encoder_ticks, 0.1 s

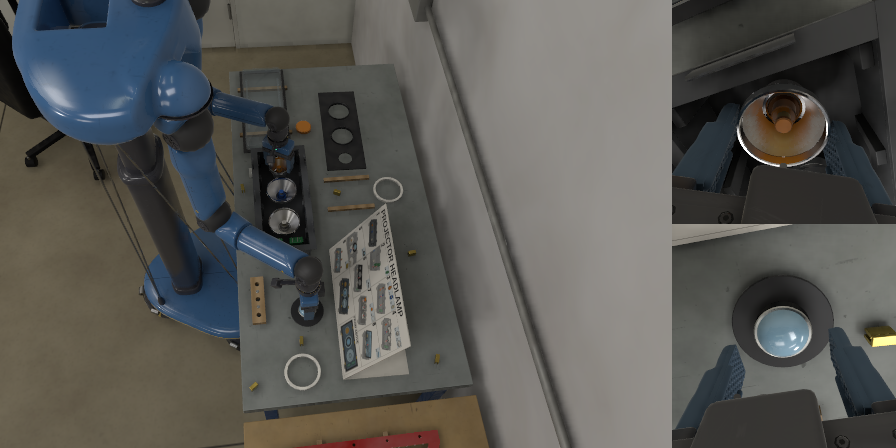R joints 41 -4 105 0 -101 -41, 329 -432 63, 0 0 -100, 0 -100 0, 70. L joints -31 -18 117 1 -99 91, 287 84 62, -1 -2 -100, 86 -51 0, 70. Torso joints 784. Base. Camera 246 -1055 1587, 11 50 -86, 99 -13 6
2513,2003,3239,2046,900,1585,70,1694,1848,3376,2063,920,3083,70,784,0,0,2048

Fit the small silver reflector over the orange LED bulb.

2513,2003,3237,2046,902,1585,70,1694,1849,3374,2063,921,3083,60,784,0,0,2048
